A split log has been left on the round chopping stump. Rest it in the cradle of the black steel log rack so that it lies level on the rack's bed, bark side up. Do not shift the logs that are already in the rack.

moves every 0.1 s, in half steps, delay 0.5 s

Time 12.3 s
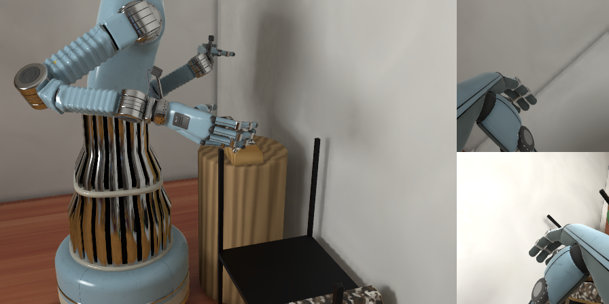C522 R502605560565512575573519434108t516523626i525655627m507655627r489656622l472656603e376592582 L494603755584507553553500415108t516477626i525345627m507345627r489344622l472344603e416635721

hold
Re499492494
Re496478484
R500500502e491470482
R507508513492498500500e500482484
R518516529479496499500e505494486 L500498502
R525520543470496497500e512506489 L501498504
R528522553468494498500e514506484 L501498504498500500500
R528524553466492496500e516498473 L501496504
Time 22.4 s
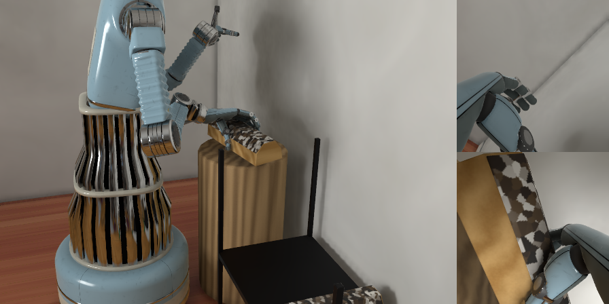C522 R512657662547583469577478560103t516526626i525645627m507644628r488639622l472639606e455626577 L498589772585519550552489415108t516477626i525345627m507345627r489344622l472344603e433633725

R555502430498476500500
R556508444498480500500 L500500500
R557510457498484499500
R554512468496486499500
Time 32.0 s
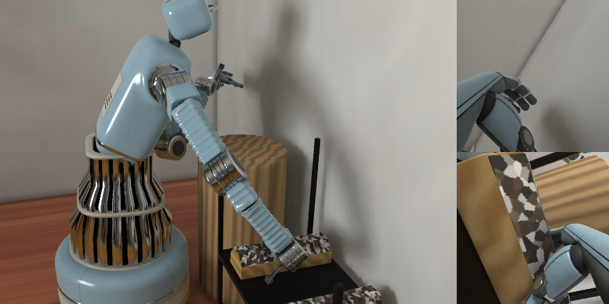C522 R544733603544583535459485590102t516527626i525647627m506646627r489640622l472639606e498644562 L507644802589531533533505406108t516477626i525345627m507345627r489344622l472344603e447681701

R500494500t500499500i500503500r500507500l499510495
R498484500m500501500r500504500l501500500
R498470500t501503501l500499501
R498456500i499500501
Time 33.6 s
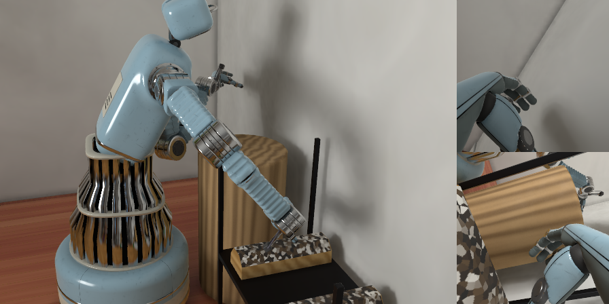C522 R543707603548581534460486591108t517525627i525655627m506656627r489656622l472656603e493618549 L507644802589531533533505406108t516477626i525345627m507345627r489344622l472344603e447681701

hold
hold
hold
hold
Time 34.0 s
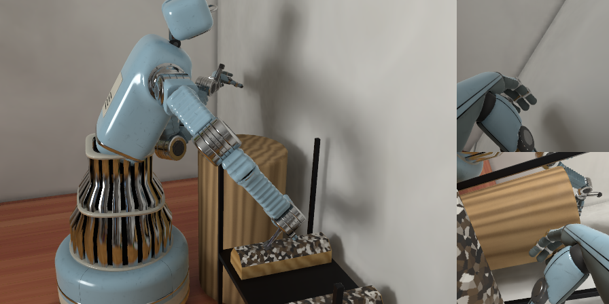C522 R544705603549580534460486591108t517525627i525655627m506656627r489656622l472656603e493616549 L507644802589531533533505406108t516477626i525345627m507345627r489344622l472344603e447681701

hold
hold
hold
hold
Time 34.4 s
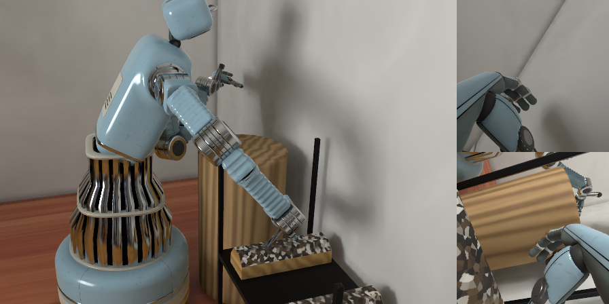C522 R544705603549580534460486591108t517525627i525655627m506656627r489656622l472656603e493617549 L507644802589531533533505406108t516477626i525345627m507345627r489344622l472344603e447681701

hold
hold
hold
hold
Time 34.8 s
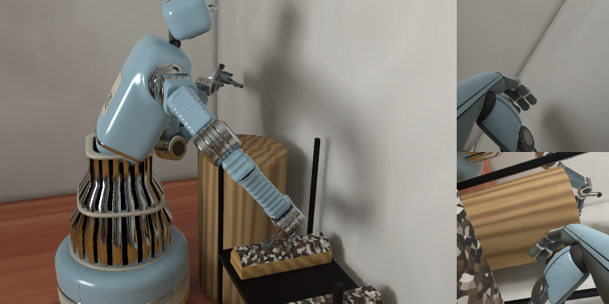C522 R544705603549580534460486591108t517525627i525655627m506656627r489656622l472656603e493617549 L507644802589531533533505406108t516477626i525345627m507345627r489344622l472344603e447681701

hold
hold
hold
hold
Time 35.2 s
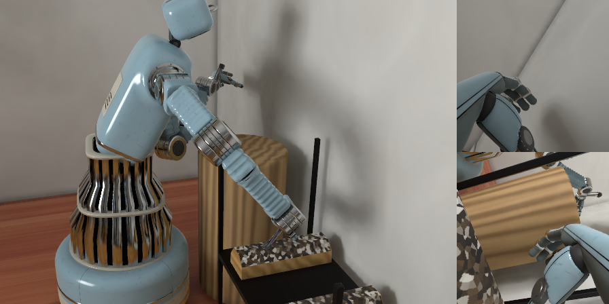C522 R544705603549580534460486591108t517525627i525655627m506656627r489656622l472656603e493617549 L507644802589531533533505406108t516477626i525345627m507345627r489344622l472344603e447681701

done
